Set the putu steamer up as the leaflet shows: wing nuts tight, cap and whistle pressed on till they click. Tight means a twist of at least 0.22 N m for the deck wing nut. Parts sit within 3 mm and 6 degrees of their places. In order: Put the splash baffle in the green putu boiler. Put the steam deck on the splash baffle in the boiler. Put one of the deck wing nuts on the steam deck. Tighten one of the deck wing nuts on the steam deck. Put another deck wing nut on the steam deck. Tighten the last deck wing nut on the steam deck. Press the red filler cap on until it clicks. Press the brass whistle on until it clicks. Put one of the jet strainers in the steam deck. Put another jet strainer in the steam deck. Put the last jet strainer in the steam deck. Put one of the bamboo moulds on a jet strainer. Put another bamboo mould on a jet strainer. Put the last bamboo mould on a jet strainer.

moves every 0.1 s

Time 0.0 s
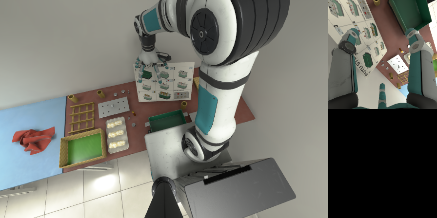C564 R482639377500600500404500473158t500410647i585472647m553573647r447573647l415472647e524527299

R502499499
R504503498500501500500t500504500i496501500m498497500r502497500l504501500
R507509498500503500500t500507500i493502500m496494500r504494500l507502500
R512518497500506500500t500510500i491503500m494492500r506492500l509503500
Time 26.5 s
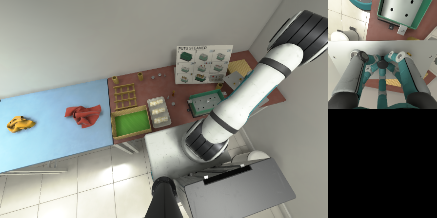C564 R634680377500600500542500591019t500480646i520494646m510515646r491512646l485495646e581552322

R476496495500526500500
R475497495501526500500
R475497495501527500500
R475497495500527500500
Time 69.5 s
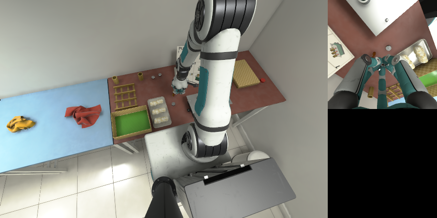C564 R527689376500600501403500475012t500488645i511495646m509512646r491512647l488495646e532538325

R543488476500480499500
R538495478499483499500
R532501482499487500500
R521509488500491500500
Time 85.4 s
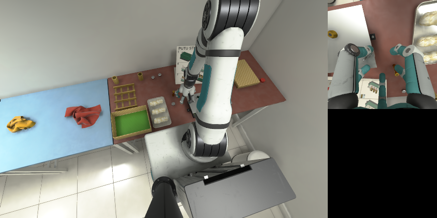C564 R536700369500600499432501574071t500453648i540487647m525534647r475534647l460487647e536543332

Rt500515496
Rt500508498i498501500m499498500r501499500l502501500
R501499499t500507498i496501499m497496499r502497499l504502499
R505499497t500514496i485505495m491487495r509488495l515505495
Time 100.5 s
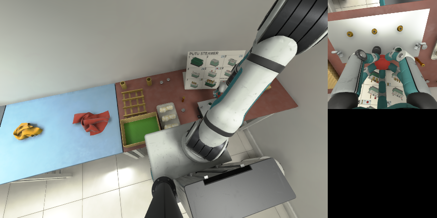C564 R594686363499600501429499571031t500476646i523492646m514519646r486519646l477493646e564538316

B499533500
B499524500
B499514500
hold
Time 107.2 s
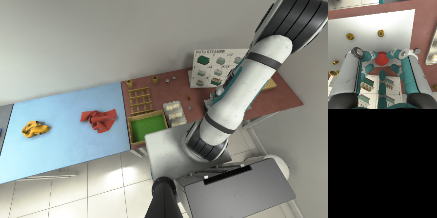C564 R592695363499600500429499570045t500470646i528491646m518525646r482525646l471490646e566543322

R473486511500496500500t500504498i493502497m496494497r504495497l507503497
R461495518500494500500t500500501i499500500m500500501r500500501l500500501
R452503522500492500500t500500501i498501500m499499500r500499500l501501500
R449508524500491500500t500507498i490503496m494492496r506492497l510503496
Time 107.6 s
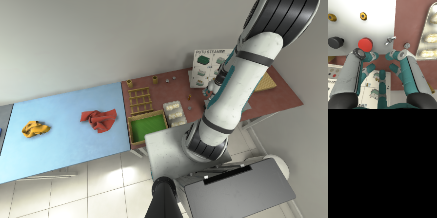C564 R577692370499600500423499564040t500471646i525492646m516522646r483523646l474492646e557541324

R449512524500491500500t500500501i502500501m500500501r500500501l500500501
R452514523501492500500t500499501
R458517519501493500500
R467519514500494500500i503499501l497499501
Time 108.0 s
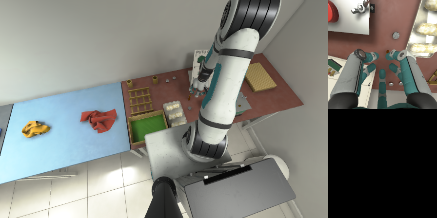C564 R556698380500600500416500554038t500472647i526492646m515521647r484522646l475492647e547545333

R479521509500496500500m501501500
R490521505501498501500
R497516501501499501500
R500509499
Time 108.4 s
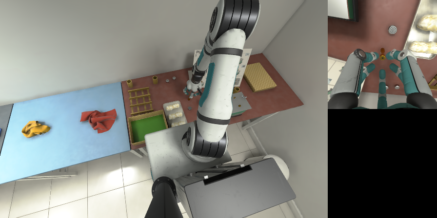C564 R550707382500600500414500551039t500472647i527492647m516522647r484523647l474492647e545552340

R500504499
hold
hold
hold
hold
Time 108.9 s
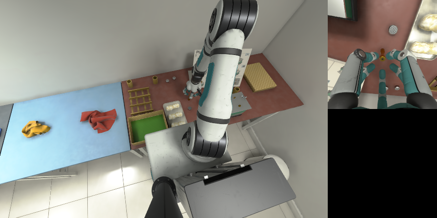C564 R550708383500600500414500551039t500472647i527492647m516522647r484523647l474492647e545553341

R501507499t500504500i497501500m498497500r502497500l504501500
R501516500t500505500i495501500m497496500r503496500l506502500
R500524500t500506500m497496500r503496500
R500528500t500506500i495501500m497495500r503496500l506502500
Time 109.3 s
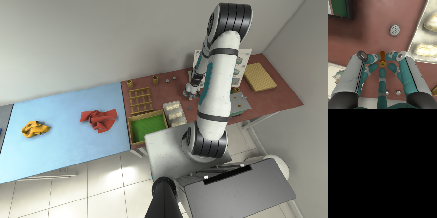C564 R550716383500600500414500551030t500478647i522493647m514519647r486519647l479493647e545557345

R500527499500500500500t500505500i495502500m497495500r503496500l506502500
R500523498t500506500i495502500m497495500r503495500l506502500
R500515499t500506500i495502500m496495500r503495500l506502500
R500509499t500506500i495502500m496495500r504495500l506502500
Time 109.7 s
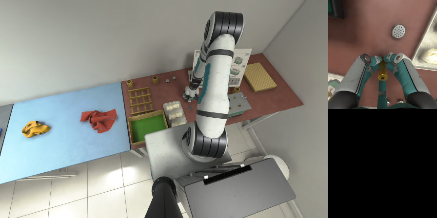C564 R550725383500600500414500551017t500485647i517495647m510513647r489514647l485495648e546565350

R501504499t500506499i495502499m496495499r504495499l507502499
Rt500501499i494502500m499499499r504495499l502501499
Rt500502499i498500499m497496498r502497499l504501498
Rt500511494i486504492m489486490r509487491l516505490
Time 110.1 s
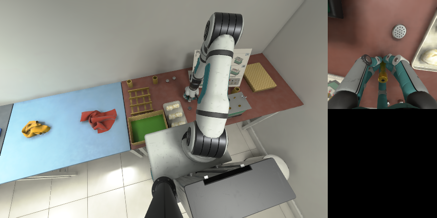C564 R550726383500600500414500551014t500486647i514495647m509513648r491512648l487496648e546566351

Rt500520488i475508482m483476481r516478481l527509481
Rt500525483i469510474m479471473r520472473l534511472
R500499500
Ri470510475r519473474
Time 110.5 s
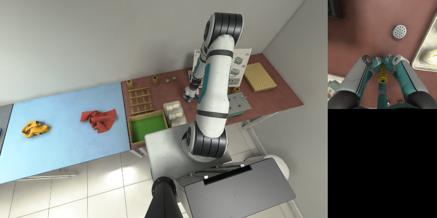C564 R550726383500600500414500551010t500488646i513496646m509511647r492511647l488496647e546566351

R500499499i470510476
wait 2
R500498499
R500494499
R500487499
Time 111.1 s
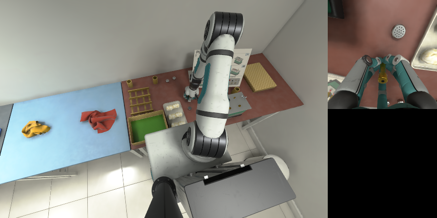C564 R550724383500600500414500551010t500488646i513496646m509511647r492511647l488496647e546566350

R502479499
R504473499
R513470497
R526471495
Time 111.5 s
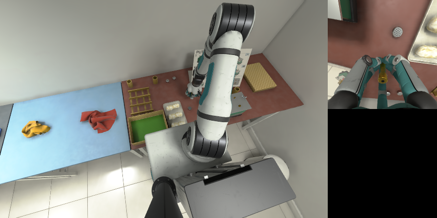C564 R554713382500600500414500550010t500488646i513496646m509511647r492511647l488496647e547557344

R538472493500501500500
R547472492
R553474491499501500500
R555476491499501500500
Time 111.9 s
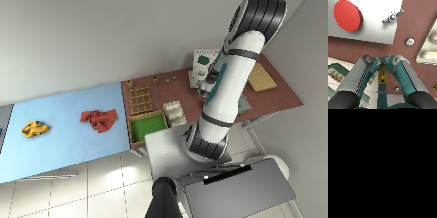C564 R575701379500600500414500552010t500488646i513496646m509511647r492511646l488496647e557550335

R555477491500501500500
R554477491500501499500
R555478491500501499500
R555480490
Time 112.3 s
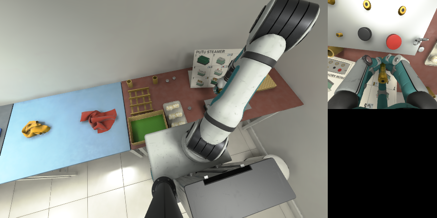C564 R598692376499600500415499553010t500488646i513496646m509511647r492511646l488496647e566546326

R554482490500501500500
R552484491499502499500
R547488492
R540493493
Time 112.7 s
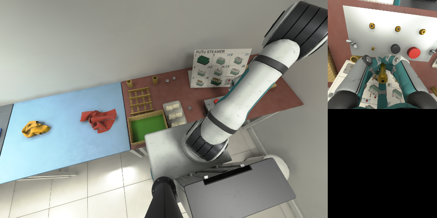C564 R620686372500600500416500555010t500488646i513496646m509511647r492511646l488496647e575547322

R530501494
R519509496
R509512498
R502510499
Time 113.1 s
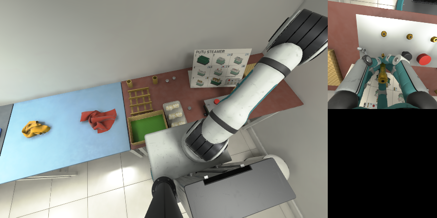C564 R627690371500600499416500555010t500488646i513496646m509511647r492511646l488496647e580551322

R499506499
hold
hold
hold
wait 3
